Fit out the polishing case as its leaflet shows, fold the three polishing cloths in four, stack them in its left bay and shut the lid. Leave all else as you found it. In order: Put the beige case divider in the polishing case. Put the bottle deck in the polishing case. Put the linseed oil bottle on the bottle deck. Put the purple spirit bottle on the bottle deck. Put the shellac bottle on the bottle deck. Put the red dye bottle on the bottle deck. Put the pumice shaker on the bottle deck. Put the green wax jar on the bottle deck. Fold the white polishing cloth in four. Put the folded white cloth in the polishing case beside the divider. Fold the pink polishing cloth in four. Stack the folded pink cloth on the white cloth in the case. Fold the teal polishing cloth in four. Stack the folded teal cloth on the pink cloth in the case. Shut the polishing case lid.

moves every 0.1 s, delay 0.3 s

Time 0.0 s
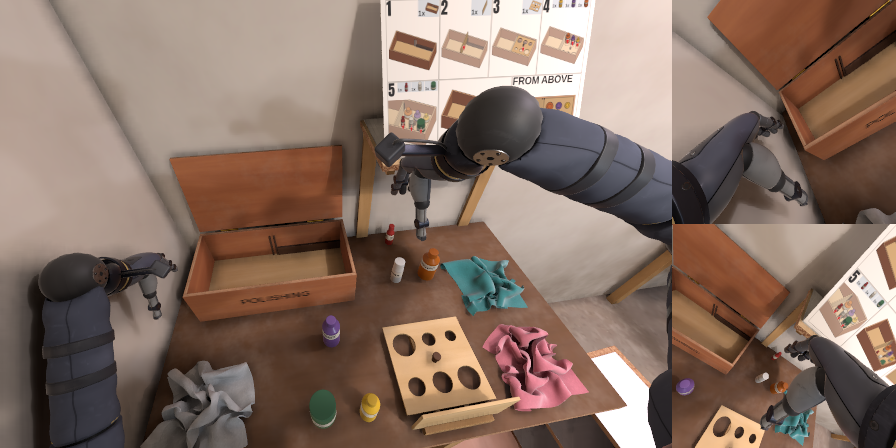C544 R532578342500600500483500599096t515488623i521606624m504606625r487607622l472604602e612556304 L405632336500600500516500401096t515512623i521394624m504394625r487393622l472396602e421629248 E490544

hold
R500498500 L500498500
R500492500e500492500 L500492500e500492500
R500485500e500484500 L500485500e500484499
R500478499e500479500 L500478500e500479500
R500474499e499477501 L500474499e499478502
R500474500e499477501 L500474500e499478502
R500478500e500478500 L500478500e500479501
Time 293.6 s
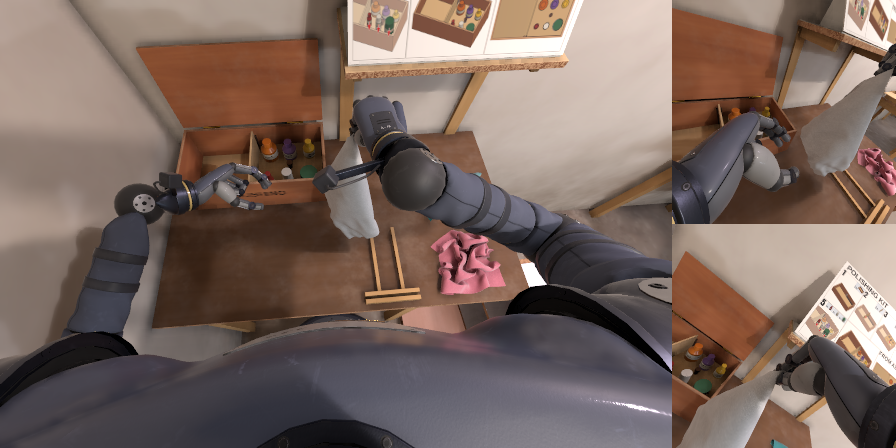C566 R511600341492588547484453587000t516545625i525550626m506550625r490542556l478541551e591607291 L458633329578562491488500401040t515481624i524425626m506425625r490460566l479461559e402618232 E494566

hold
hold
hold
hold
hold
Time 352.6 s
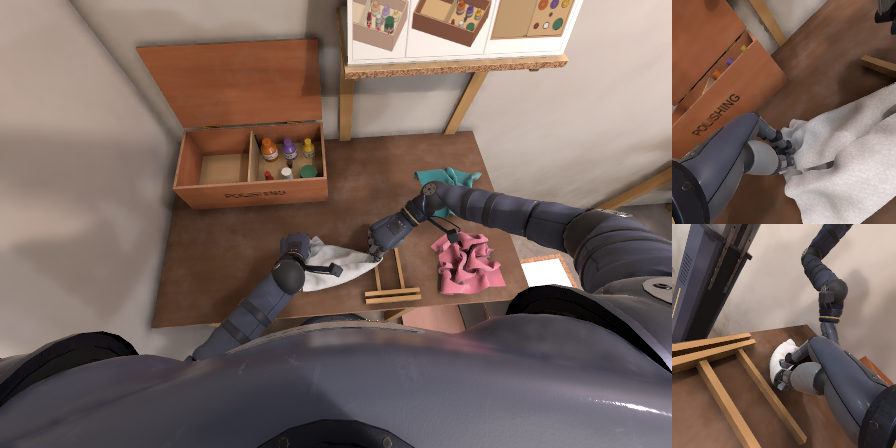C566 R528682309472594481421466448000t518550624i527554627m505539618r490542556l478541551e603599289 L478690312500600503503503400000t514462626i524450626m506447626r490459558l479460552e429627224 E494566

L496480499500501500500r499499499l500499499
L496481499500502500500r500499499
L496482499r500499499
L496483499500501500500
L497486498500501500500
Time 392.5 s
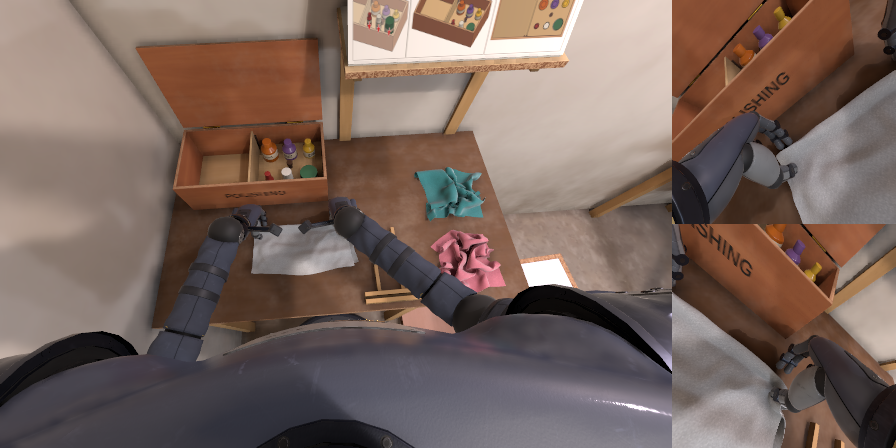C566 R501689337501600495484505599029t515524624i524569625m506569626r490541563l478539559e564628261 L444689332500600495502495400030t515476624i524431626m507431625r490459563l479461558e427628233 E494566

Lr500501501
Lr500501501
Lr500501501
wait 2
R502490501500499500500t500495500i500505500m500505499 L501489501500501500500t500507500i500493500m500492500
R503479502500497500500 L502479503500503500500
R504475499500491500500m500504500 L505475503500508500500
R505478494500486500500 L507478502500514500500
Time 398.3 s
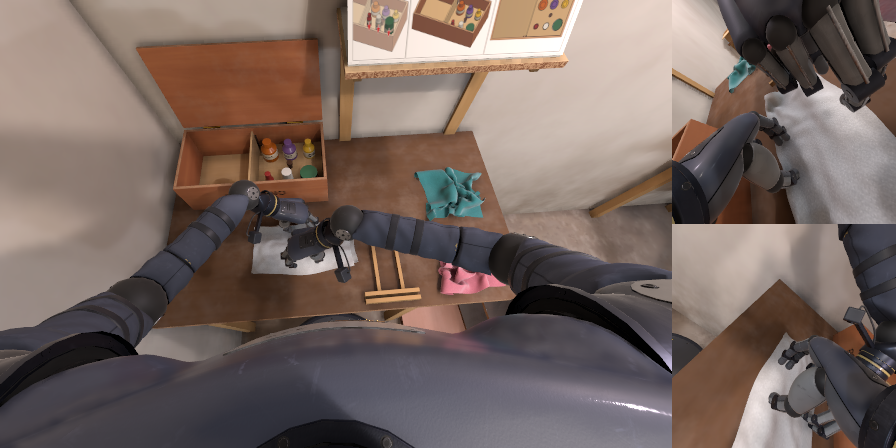C566 R480677304499600500400499491045t515517624i524577625m506577625r490541566l479539560e579616286 L473691333501600500400501491045t515483624i524424625m507423625r490460566l479461560e417618267 E494566

Lt500495500i500506500m500505500
Li500506500m500505500
Lt500495500i500506500m500505500
Lt500495500i500506500m500505500
Lt500495500i500507500m500505500
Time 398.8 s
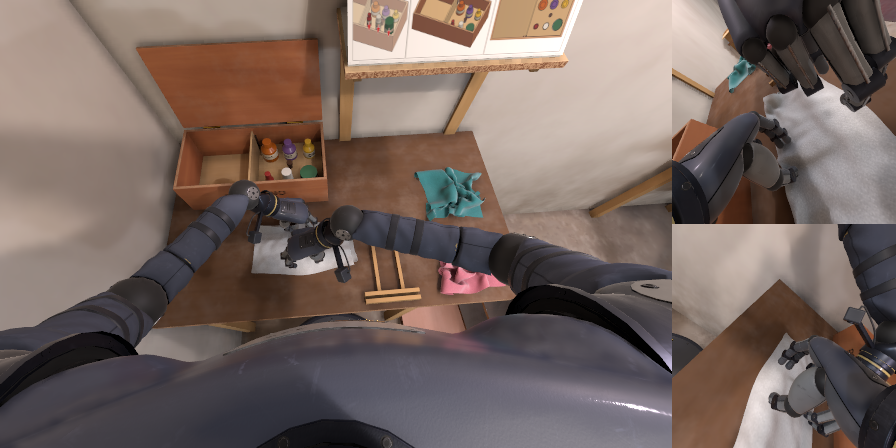C566 R480677304499600500400499491045t515517624i524577625m506577625r490541566l479539560e579616286 L473691333501600501400501491033t515479625i524431626m507431625r490460566l479461560e417618267 E494566

Lt500494500i500507500m500505500
Lt500494500i500507499m500505500
Lt501494500i500507499m500505500
Lt501494500i500507500m500505500
Lt501493500m500505500
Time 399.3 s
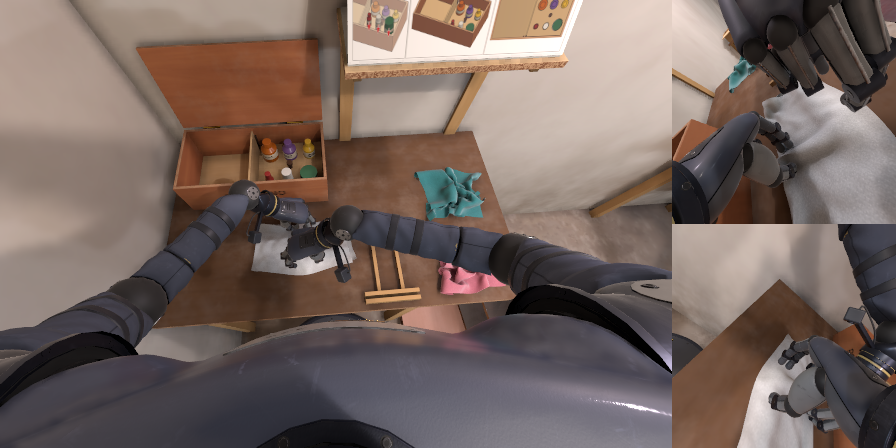C566 R480677304499600500400499491045t515517624i524577625m506577625r490541566l479539560e579616286 L473691333502600501400502491018t514473625i524440626m507439625r490460566l479461560e417618267 E494566

Lt500493500i499506500m500505500
Lt500492500i499507499m500506500
Lt500492499i499507498m500506500
Lt500496499m500506499
Lt500494499i499504499
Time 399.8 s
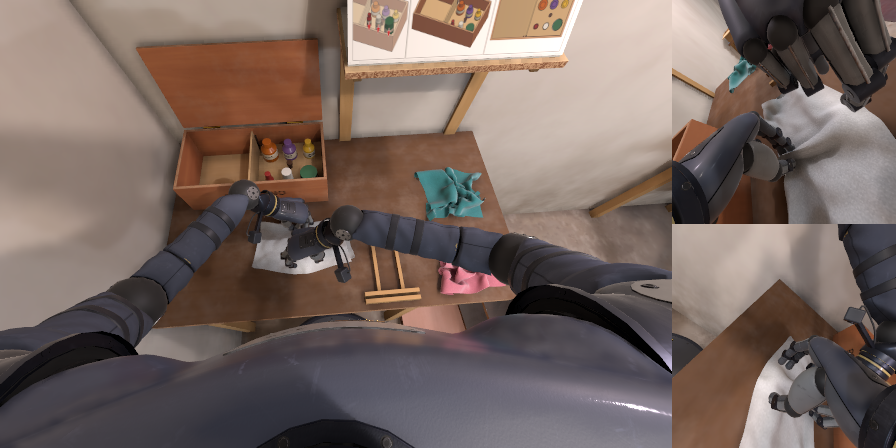C566 R480677304499600500400499491045t515517624i524577625m506577625r490541566l479539560e579616286 L473691333502600501400502491005t515466626i524448626m507445626r490460566l479461560e416618267 E494566

Lt501489497i499504499m499504498r500500499
Lt501484496i498506498m499505497r500500497l500500497
Lt501482495i498507498m499506497l501500497
Lr500500497
Lr500500497l501499498
Ll501500498
Lr500500497l500500498
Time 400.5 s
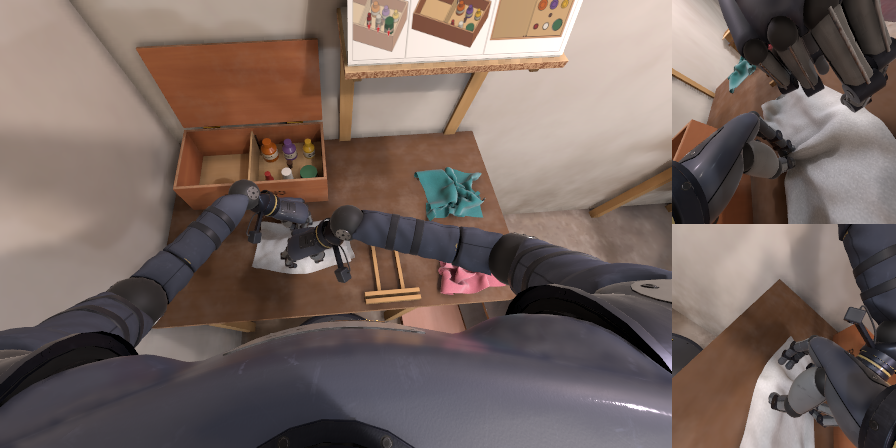C566 R480677304499600500400499491045t515517624i524577625m506577625r490541566l479539560e579616286 L473691333502600501400502491002t515465626i525449626m507447626r490460563l479461557e417618267 E494566

Ll500500498
L499499501r500499497l500500498
L499496503l500499498
L499495507i497508497r500499498l500499498
L499496510m499508496r500499498
L499497510l500499499
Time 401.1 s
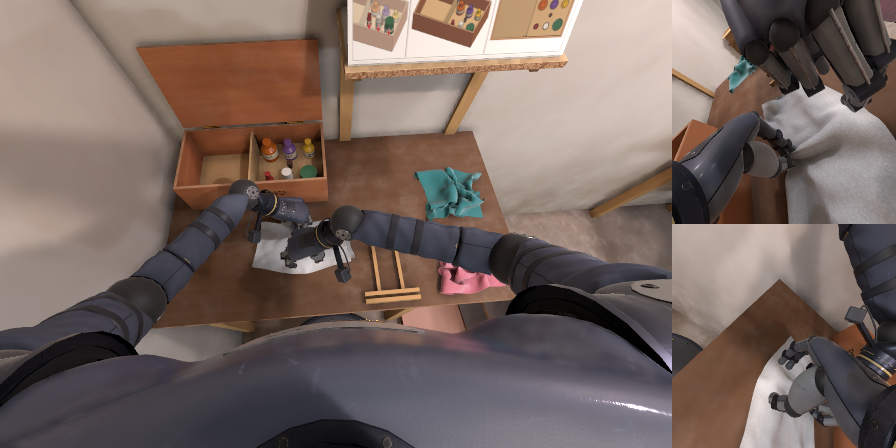C566 R480677304499600500400499491045t515517624i524577625m506577625r490541566l479539560e579616286 L473690334501600500400501491001t515464626i525449626m507447627r490459558l479460553e416618267 E494566

L499498509r499499499l500499499
L500498507r499498499
hold
L500500500
hold
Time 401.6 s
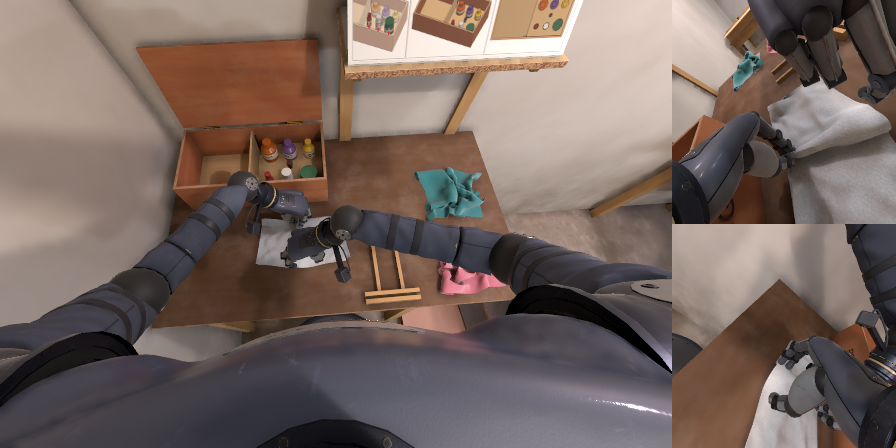C566 R480677304499600500400499491045t515517624i524577625m506577625r490541566l479539560e579616286 L472689338501600500400502491001t515464626i524449626m507447627r490458556l478458551e418617271 E494566

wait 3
R497503504t500497500i500504500m500503500
R493506509
R489509514
R486512517
R487516517
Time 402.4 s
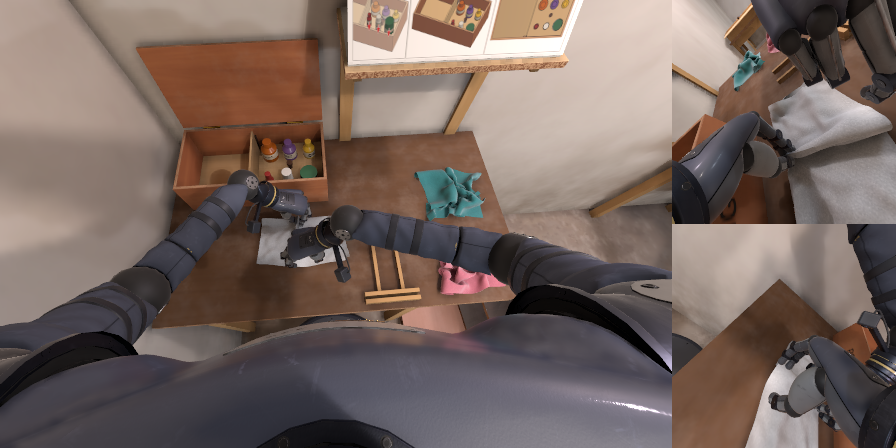C566 R479678305499600500400499491049t515515624i524579625m506579625r490541566l479539560e577616287 L472689339501600500400501491001t515464626i524449626m507447627r490457556l478458551e418617271 E494566

R488518515
R492519511
R495517506
R498514502
R499511501
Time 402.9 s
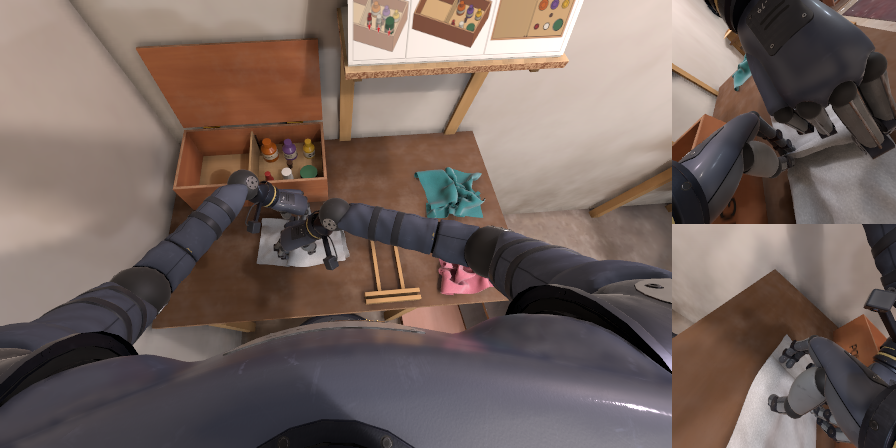C566 R473686313499600500400499491051t515514624i524581625m506580625r490541566l479539560e567616290 L473689338501600500400501491001t515464626i524449626m507447627r490457556l478458551e418617271 E494566

R500506501
hold
hold
hold
Rt500500501m500501500
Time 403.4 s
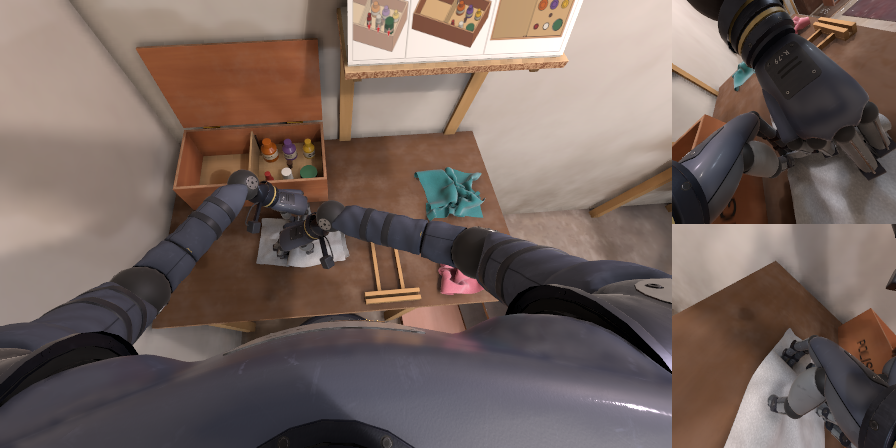C566 R472691314499600500400499491052t515513624i524581625m506580625r490541566l479539560e564617290 L472689339501600500400501491001t515464626i524449626m507447627r490457556l478458551e418617271 E494566

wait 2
R501502500t500505500i500495500m500495500
hold
Ri500495500m500495500
Rt500505500i500495500m500495500
Ri500495500m500495500
Rt500505500i500495500m500495500
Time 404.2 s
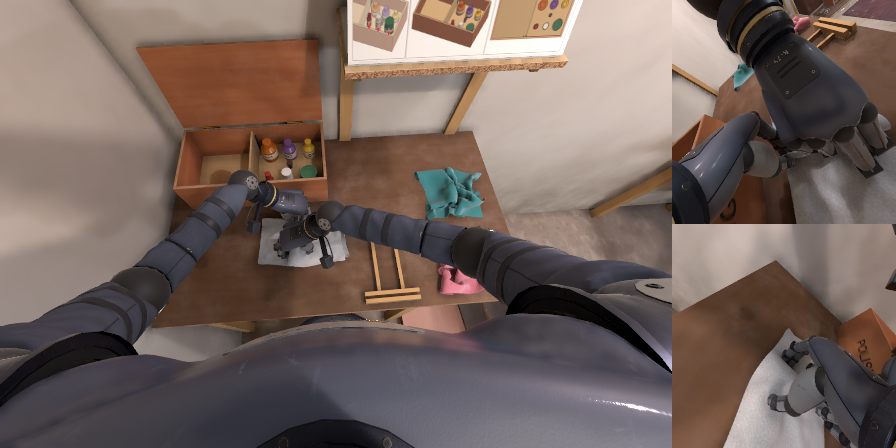C566 R472691315499600500400499491046t515515625i524576625m506576625r490541566l479539560e564617290 L472689339501600500400501491001t515464626i524449626m507447627r490457556l478458551e418617271 E494566

Rt500506500i500495500m500495500
Ri500495500m500495500
Rt500506499i500495500m500495500
Rt500507499i500495500m500495500
Ri500495500m500495500
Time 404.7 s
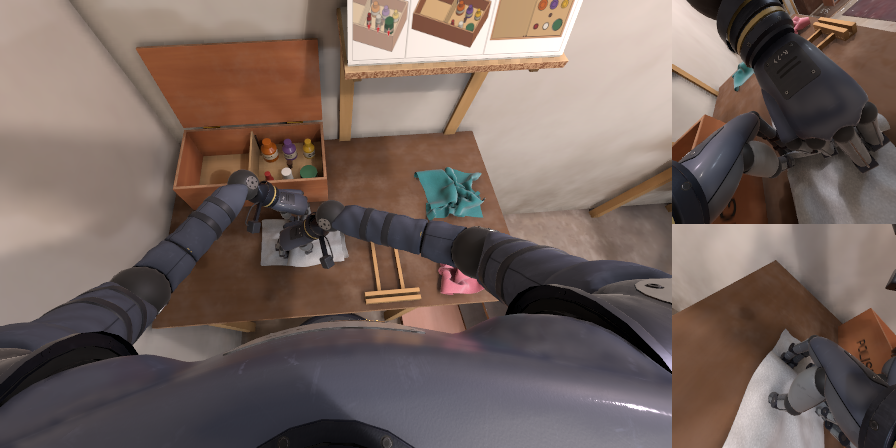C566 R472691315499600500400499491035t515518625i524568625m506568625r490541566l479539560e564617290 L472689339501600500400501491001t515464626i524449626m507447627r490457556l478458551e418617271 E494566

Rt500505500i500495500m500495500
Rt500504500i500495500m500495500
Rt500505500i500495500m500495500
Rt500505500i500495500m500495500
Rt500505500i500495500m500495500
